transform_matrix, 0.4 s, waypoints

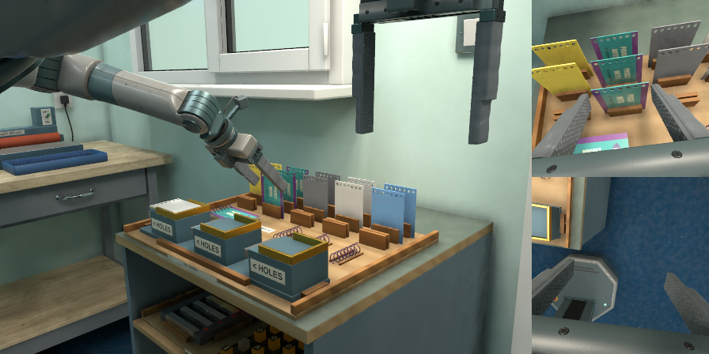R 529 -233 290, 0 0 -100, 0 -100 0, 128. L 783 283 96, 71 0 -70, 0 -100 0, 86. Base. Camera 42 -500 360, 67 71 -23, 72 -69 -3
right matrix: 1.000 0.000 -0.002 0.529 0.000 -1.000 -0.001 -0.233 -0.002 0.001 -1.000 0.290; gripper: 0.128
left matrix: 0.701 -0.004 0.713 0.783 -0.002 -1.000 -0.004 0.283 0.713 0.002 -0.701 0.096; gripper: 0.086
base: 0.000 0.000 0.000

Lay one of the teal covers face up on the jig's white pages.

right matrix: 1.000 0.000 -0.002 0.529 0.000 -1.000 0.000 -0.233 -0.002 0.000 -1.000 0.290
left matrix: 0.696 -0.004 0.718 0.783 -0.006 -1.000 -0.001 0.283 0.718 -0.003 -0.696 0.096; gripper: 0.077
